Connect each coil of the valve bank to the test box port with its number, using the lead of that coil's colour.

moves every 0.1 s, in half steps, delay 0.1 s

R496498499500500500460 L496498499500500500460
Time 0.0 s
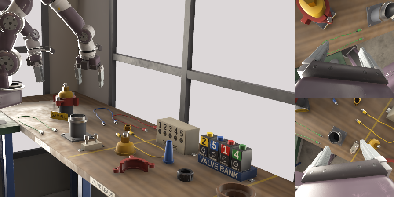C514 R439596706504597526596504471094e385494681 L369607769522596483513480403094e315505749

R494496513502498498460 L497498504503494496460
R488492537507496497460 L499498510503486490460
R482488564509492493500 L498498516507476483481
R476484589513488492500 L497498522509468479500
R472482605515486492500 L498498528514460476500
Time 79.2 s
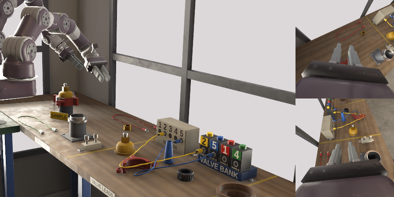C514 R456595737551557435421500438025e405530719 L418593806574567493491500400025e354498777

B556500500
B557500500
B554500500
B550500500
B542500500
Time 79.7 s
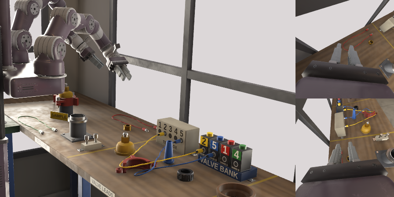C514 R481596755550557435421500438025e429530736 L443594824574567493491500400025e378498794

B531500500
B519500500
hold
hold
hold
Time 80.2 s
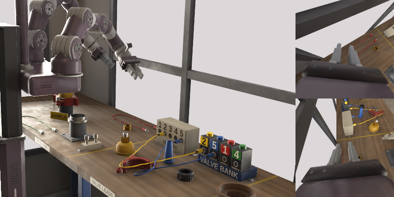C514 R493596763550557435421500438025e440530744 L455594833574567493491500400025e389498802

hold
hold
hold
hold
hold
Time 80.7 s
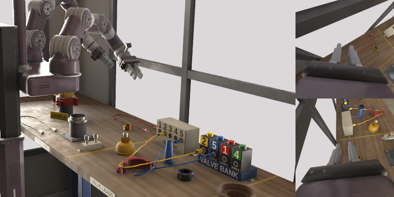C514 R492596763550557435421500438025e441530744 L455594832574567493491500400025e390498802

hold
R499504496 L499502496
R500516498e502520502 L500516498e502520502
R502532498e502536500 L502532498e502536500
R500544498e502546500 L500544498e502546502
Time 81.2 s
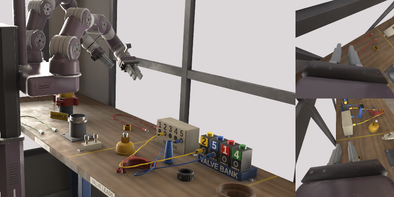C514 R492598763551557435421500438025e441532744 L454595832574567493491500400025e390500802

R501550496e502550502 L499550496e503550505
R499550496e502550502 L499548496e503550505
R499544496e502546502 L499542496e502546502
R498538498e500544500 L500538498e500542500
R500538498e500544500 L500538498e500542500
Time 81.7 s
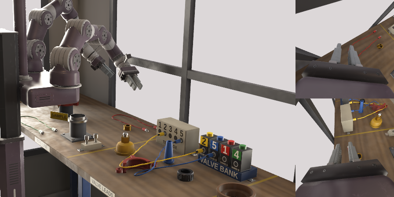C514 R492611763551557435421500438025e441544744 L454608832574567493491500400025e390512803

R501536496e500542500 L499536496e500542498
R501526496e500532498 L499524496e497532495
L499510496
hold
L500498498
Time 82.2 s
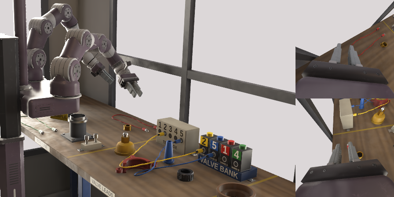C514 R492619763551557435421500438025e441553744 L454616832574567493491500400025e389521802

hold
R498500498
R499502496500500500503
R501518492
R503538490
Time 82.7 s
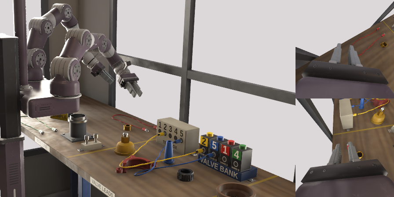C514 R492619763551557435421500438027e441553744 L455616832574567493491500400025e390521802

R506556487
R507568483
R507568483502500500500
R504562484
R504548488
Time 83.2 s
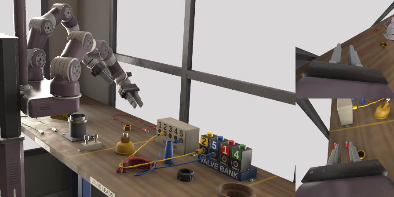C514 R493634760550557435421500439028e442561745 L455616832574567493491500400025e390521802

R503532490
R501516494
hold
hold
hold
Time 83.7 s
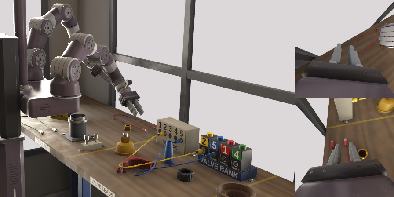C514 R494642758550557435421500439028e443566745 L454616832574567493491500400025e390521802

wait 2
R506510489
R513522480500502500500
R518534472
R523540469
R523542467
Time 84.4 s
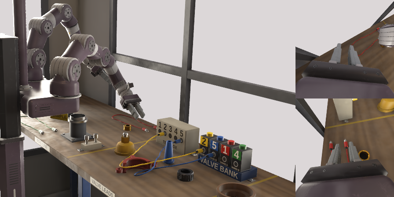C514 R496646755550557435421500439028e445569745 L454616832574567493491500400025e390521802

R521536469
R516532472
R513526478
R513518484
R508512489
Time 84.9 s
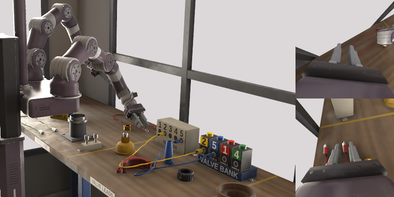C514 R501656748550557435420500439028e449574742 L454616832574567493491500400025e390521802

R503506494
R501502496
hold
hold
hold
hold
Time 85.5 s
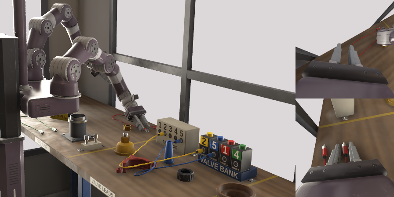C514 R503658746550557435421500439028e450576742 L454616832574567493491500400025e390521802

hold
hold
R501500496502500500472 L501498496500500500511
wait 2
R500500498
hold
L498498498
R500496498
R500490498
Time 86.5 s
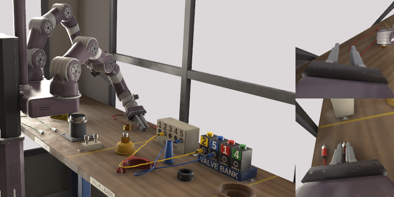C514 R503658746550558435421500439013e450575742 L454616832574567493491500400036e390521802

R500480498 L508498489500504500500
R499474496 L520500475500508500500
R499468496 L535502455500514500500
R499462496500498500500 L552504437502522500500
R500458490500494500500 L564506423502528500500
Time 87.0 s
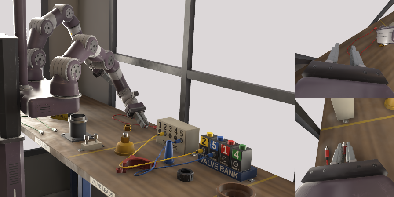C514 R503653746550558435421500439013e450570741 L459617827573567489485499401036e392521801

R499458482498490500500 L574508414500532500500
R497460469498488500500 L578510409500534498500
R492464458500486500500 L581510405500536498500
R491472452500486500500 L577508404500534500500
R491478450500486500500 L577508404500536500500
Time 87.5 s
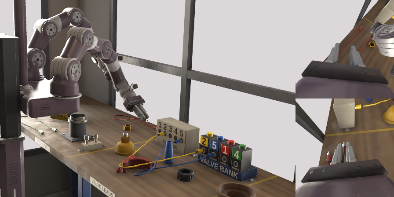C514 R502642741556558441427500431013e447557735 L478620804567567468457500410036e406526796

R491482452500488500500 L579510405500536498500
R491486454498488500500 L579512407498534498500
R490488460498490500500 L576516408498534498500
R491490464500490500500 L574526412500534498500
R493490469500492500500 L559540430500524498500
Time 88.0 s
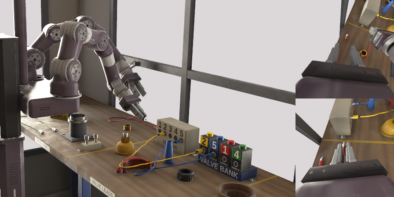C514 R499638729563558448436500423013e443547726 L498624779553567448430500428036e422537788

R494492473500494500500 L537556457500510500500
R495492479500494498500 L517558478
R494494483 L505550493500500498500
R494494489498498500500 L500532500
L498516502
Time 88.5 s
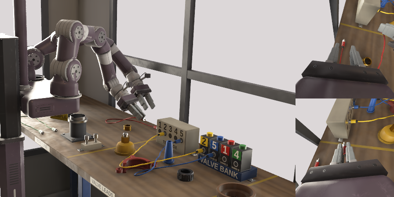C514 R498637722567558453442501419013e441543721 L507637768546567443423500437036e432552784

R498498498 L498502502
hold
hold
hold
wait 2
R496498501 L496498501
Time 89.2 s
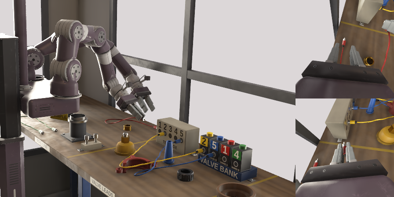C514 R498636721567557452442500419013e441543721 L507639768547567443423500437036e432553784

hold
hold
R498498500
hold
L500500498500500500491
L505512493500502500500
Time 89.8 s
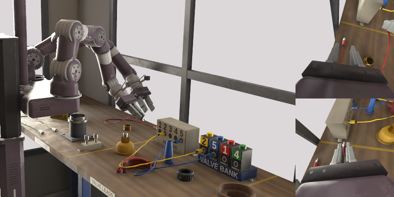C514 R497636722567557452442500419013e441543721 L507639768547567443423500437036e432553784

L511524483500504500500
L518538474498506500500
L523546467498506498500
L523548467500504498500
L523544471
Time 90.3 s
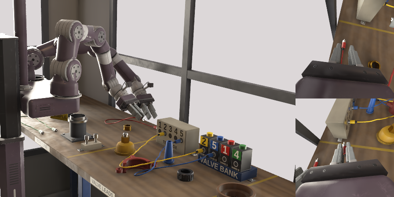C514 R497636722567557452442500419013e441543721 L512649762544567440420500440027e436563782

L518536474500502500500
L513530480
L511522483
L508516489500498498500
hold
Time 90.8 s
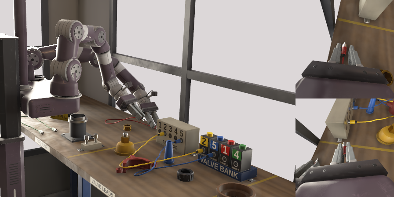C514 R497636722567557452442500419013e441543721 L516657757543567440419499441027e438575779

L500500498
hold
hold
hold
L498500498500500500473
hold
